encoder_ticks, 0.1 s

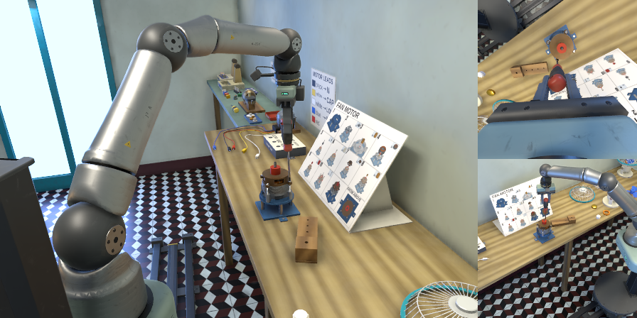R joints 8 39 -32 66 20 79 52, 595 -262 275, 0 0 -100, 100 2 0, 31. Torso joints 507. Base. Camera -439 -409 610, 89 25 -38, 25 -97 -7
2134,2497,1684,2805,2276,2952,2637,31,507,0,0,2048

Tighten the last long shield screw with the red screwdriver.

2123,2505,1661,2804,2293,2953,2747,22,507,0,0,2048
